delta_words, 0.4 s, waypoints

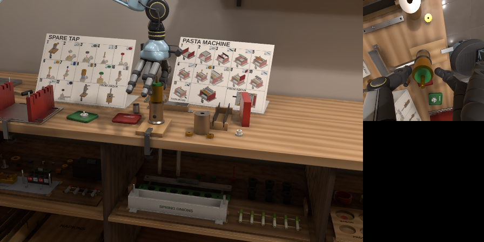R -78 444 1519, 1 100 0, -50 0 -86, 56, tips 0 -41 176, 30 122 159, 0 39 178, -30 124 157. Camera 600, 1 35 94, 100 -3 0

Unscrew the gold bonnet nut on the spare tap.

R right 0 ccw 1 close 9t500505500i500503497m500495500r500500500
